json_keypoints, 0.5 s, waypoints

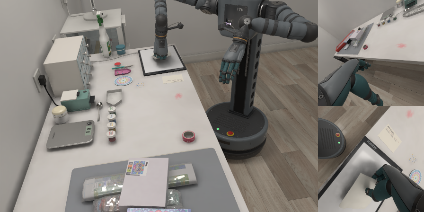R 359 -314 784, -41 -53 -74, 56 49 -66, 5, tips 15 32 124, 15 61 125, 7 44 70, -10 41 62, -21 40 58. L 478 149 849, 0 0 -100, -100 0 0, 96, tips 15 12 123, 21 -106 124, 4 -106 125, -13 -107 122, -28 -104 102. Camera 1471 609 1459, -61 -54 -58, -61 78 -9
{"right": {"points": [407.7, -249.9, 873.1, 351.8, -320.3, 792.6, 366.0, -307.9, 775.8], "thumb": [14.9, 32.3, 124.2], "index": [15.4, 61.2, 125.3], "middle": [6.7, 44.0, 69.6], "ring": [-10.3, 41.1, 62.3], "little": [-21.3, 39.5, 58.1]}, "left": {"points": [478.0, 149.4, 968.9, 419.8, 149.3, 849.1, 535.8, 149.5, 848.8], "thumb": [15.1, 12.0, 123.1], "index": [21.1, -105.7, 124.2], "middle": [4.0, -106.2, 125.3], "ring": [-12.5, -106.9, 121.5], "little": [-28.1, -104.4, 102.2]}}

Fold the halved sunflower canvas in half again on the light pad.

{"right": {"points": [373.3, -280.5, 887.2, 340.2, -330.9, 782.0, 364.9, -309.2, 769.7], "thumb": [15.0, 24.9, 124.3], "index": [15.4, 69.1, 125.3], "middle": [5.8, 44.4, 72.6], "ring": [-10.2, 41.0, 65.2], "little": [-21.1, 39.2, 59.0]}, "left": {"points": [478.2, 149.5, 968.7, 420.0, 149.6, 848.8, 536.0, 149.8, 848.5]}}
